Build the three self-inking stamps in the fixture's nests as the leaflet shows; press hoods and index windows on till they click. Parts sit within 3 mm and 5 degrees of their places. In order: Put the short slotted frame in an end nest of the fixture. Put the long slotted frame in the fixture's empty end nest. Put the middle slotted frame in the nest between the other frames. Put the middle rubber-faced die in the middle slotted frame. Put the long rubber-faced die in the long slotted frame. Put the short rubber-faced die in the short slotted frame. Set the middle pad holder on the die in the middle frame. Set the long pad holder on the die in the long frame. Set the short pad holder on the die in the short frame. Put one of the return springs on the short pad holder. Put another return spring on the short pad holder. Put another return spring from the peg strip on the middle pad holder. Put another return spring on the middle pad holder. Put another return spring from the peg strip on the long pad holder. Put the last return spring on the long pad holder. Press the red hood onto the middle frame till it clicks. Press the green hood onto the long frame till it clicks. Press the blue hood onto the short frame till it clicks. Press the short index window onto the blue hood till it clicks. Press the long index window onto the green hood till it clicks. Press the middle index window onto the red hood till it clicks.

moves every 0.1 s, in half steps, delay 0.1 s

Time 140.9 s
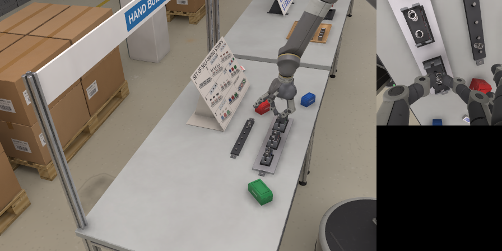C537 R580764614493600506428491568009t500483676i530605671m500515678r470607670e628607597

hold
hold
R501512502499500498500
R503522500497500497500
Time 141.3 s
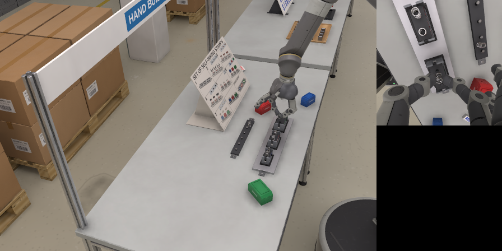C537 R581764614494600506427491568009t500483676i530605671m500515678r470605671e628607596

R503522500
R500516500
R500514500
R500514500
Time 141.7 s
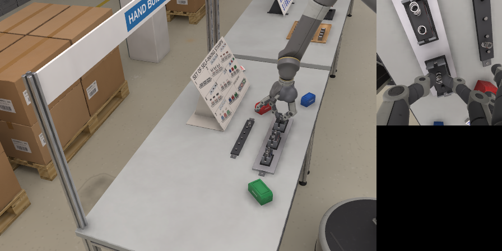C537 R581768614496600505427493568009t500483676i530605671m500515678r470605671e626611598

hold
hold
hold
hold
